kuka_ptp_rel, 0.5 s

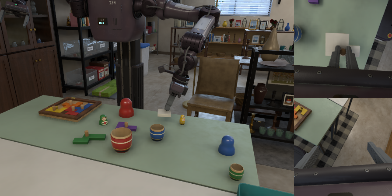R joints 75 141 -62 121 -56 40 -125, 302 -509 391, 64 22 -73, 54 -81 23, 110. L joints 0 82 -18 95 -66 9 -161, 389 423 72, 9 -33 -94, -97 -25 0, 13. Torso joints 769. Base. Camera 1236 663 446, -87 -34 -36, -37 93 0

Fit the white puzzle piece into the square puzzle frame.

R: PTP_REL {A1 0.01, A2 0.01, A3 0.08, A4 0.06, A5 -0.03, A6 -0.01, A7 0.07}
L: PTP_REL {A1 0.05, A2 16.71, A3 -2.44, A4 17.88, A5 12.14, A6 5.19, A7 25.69}
L: GRIP(0.0)
